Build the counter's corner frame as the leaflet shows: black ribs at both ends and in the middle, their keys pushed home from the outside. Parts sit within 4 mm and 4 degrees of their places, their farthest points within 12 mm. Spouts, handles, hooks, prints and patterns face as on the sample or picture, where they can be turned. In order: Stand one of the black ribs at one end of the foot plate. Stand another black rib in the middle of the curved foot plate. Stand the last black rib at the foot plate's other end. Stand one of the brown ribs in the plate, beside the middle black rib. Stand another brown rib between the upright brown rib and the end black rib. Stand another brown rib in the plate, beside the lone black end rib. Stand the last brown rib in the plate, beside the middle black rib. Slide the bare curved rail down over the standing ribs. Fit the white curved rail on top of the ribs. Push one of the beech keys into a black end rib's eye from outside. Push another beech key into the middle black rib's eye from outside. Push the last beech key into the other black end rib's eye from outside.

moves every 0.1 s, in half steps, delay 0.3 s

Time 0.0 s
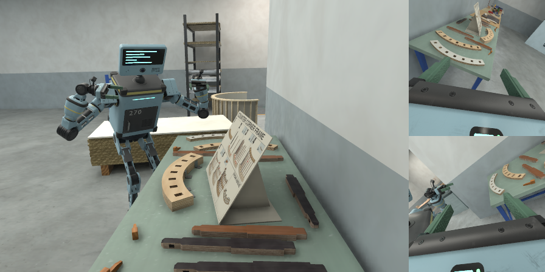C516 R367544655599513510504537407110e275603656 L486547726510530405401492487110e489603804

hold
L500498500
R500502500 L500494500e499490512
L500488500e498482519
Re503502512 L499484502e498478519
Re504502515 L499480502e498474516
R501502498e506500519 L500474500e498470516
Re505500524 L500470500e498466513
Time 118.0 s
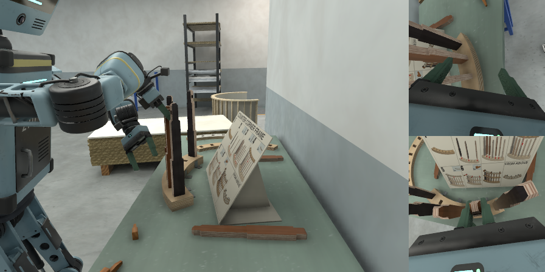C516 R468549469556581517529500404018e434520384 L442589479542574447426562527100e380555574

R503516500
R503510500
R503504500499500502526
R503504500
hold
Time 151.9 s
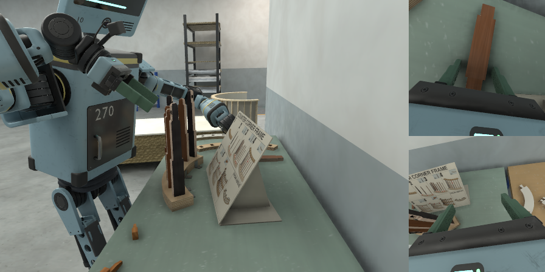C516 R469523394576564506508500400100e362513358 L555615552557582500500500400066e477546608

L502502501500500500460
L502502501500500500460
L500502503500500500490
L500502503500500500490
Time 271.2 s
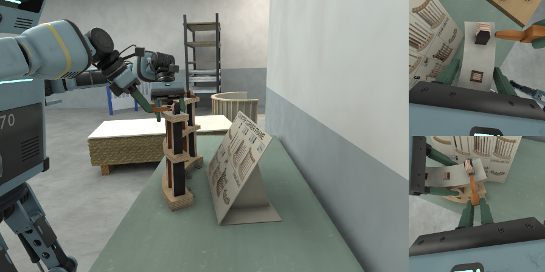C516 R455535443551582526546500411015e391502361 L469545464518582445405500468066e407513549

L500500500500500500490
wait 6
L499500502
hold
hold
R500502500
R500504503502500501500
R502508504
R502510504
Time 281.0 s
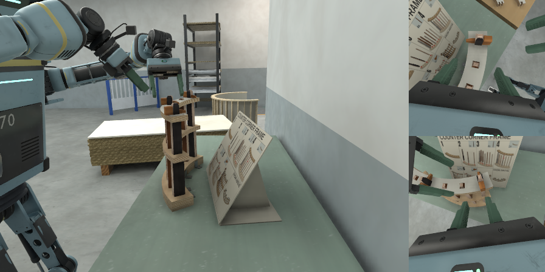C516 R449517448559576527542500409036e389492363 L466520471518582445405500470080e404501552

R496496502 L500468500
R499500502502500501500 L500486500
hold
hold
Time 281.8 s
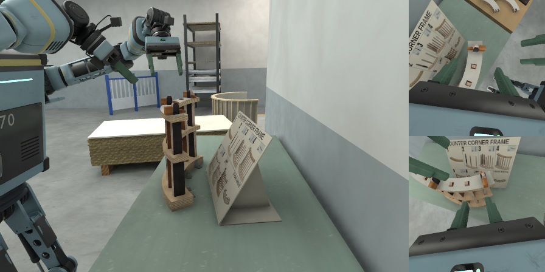C516 R445514449561574527541500409036e388491362 L466509471518582445405500470080e404495548

hold
hold
hold
hold
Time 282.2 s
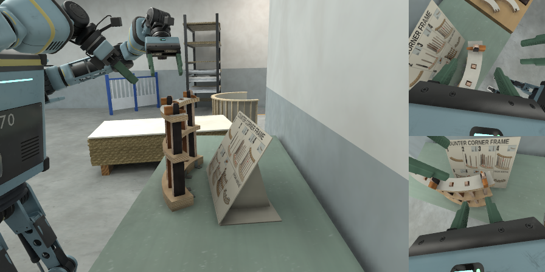C516 R445514449561574527541500409036e388491362 L466509472518582445405500470080e404495548

done
